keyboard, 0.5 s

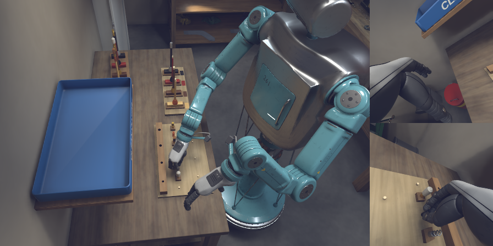R 10 1065 638, 0 100 0, -61 1 -79, 2, tips 15 36 124, 24 54 125, 7 52 125. L 92 812 380, 0 100 0, 91 0 43, 96, tips 15 12 123, 21 -106 124, 4 -106 125. Base. Camera 1104, 3 77 63, 100 -4 0

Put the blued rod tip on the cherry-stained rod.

R> r7 x2 index -1 -2 0 middle 0 -1 0
